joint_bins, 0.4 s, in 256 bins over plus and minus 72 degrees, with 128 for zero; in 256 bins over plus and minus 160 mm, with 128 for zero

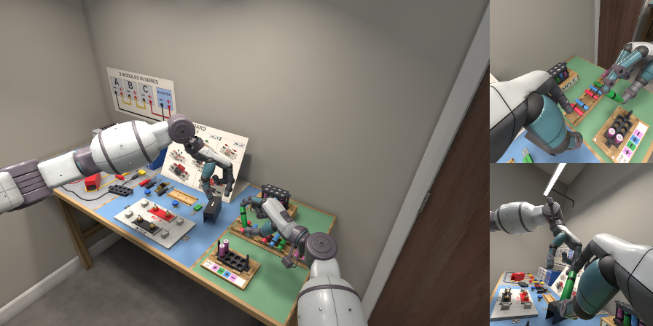R joints 42 26 -34 85 121 -46 -57, 713 29 1046, 3 84 -54, 43 48 77, 39, tips 21 17 153, 21 97 155, 9 56 79. L joints 67 42 -51 90 75 -74 18, 740 160 1067, -27 -22 -94, -88 44 16, 25, tips 21 -26 153, 22 -89 155, 9 -55 93. Torso joints 558. Base. Camera 144 -287 1622, 75 44 -50, 52 -85 4

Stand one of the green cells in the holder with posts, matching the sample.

128 128 128 129 128 128 128 51 128 128 128 128 128 128 128 128 128 131 120 127 128 124 124 145 55 128 128 128 128 128 128 128 128 128 128 128 128 128
